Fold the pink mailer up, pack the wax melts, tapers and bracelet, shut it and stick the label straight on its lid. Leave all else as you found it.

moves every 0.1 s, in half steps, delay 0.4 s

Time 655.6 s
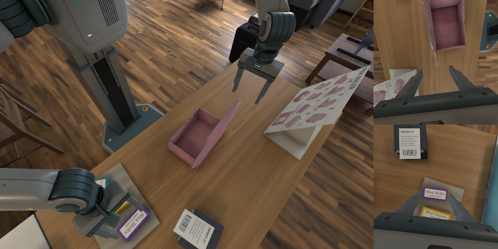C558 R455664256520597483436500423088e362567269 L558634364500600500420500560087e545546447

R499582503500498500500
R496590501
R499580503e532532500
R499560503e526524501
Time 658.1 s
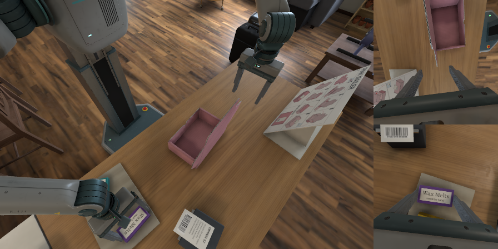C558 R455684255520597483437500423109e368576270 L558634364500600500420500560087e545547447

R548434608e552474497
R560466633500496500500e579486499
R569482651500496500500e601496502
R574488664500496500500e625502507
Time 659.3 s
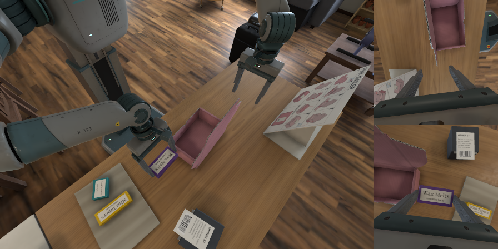C558 R482659306520597484439500421109e397566272 L558634364500600500420500560087e545547447

R613510564499498498500e611516566
R616510556
R598508542
R561504526
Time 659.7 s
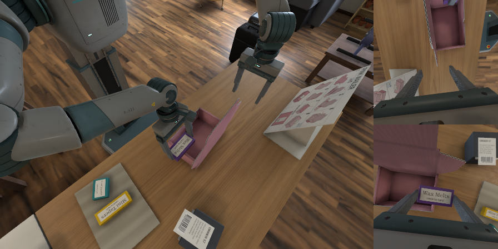C558 R498660321520597485439500420109e419568280 L558634364500600500420500560087e545546447

R525500510
hold
hold
hold
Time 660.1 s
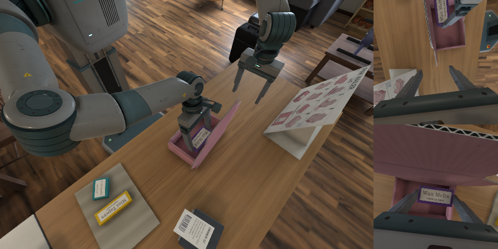C558 R516662330520597484440500420109e436571291 L559634364500600500420500560087e545546447

hold
hold
hold
R497500499
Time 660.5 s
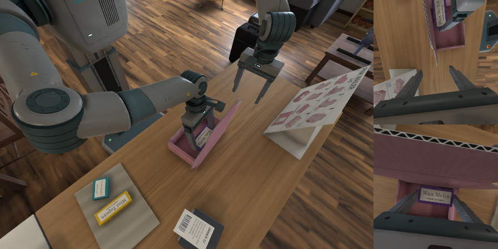C558 R518662331521597484440500420109e438571293 L558634364500600500420500560087e546546447

hold
hold
R502536499
R506572498
R506598498e514562518
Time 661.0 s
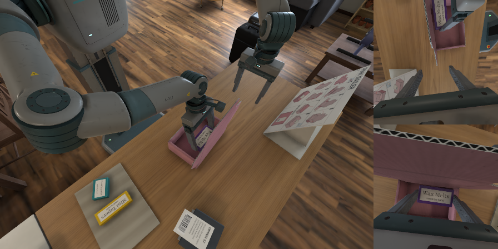C558 R518662331521597484440500420109e438571293 L558634364500600500420500560087e545546447

R506596498
R502582499
R500566500
R501548497
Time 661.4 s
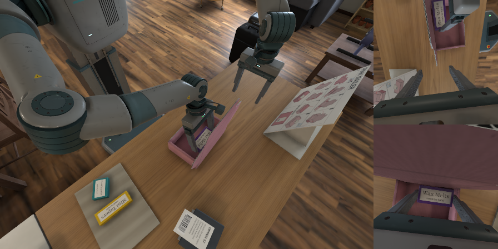C558 R519667330520597485440500420109e439575293 L558634364500600500420500560087e546546447

R503534497
R501520497
hold
hold
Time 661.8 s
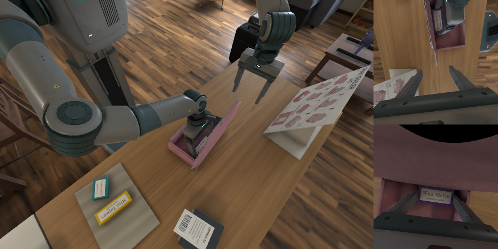C558 R520682330521597485440500420109e440584296 L558634364500600500420500560087e545546447

hold
R498500501500500500510
R498500501500500500509
hold
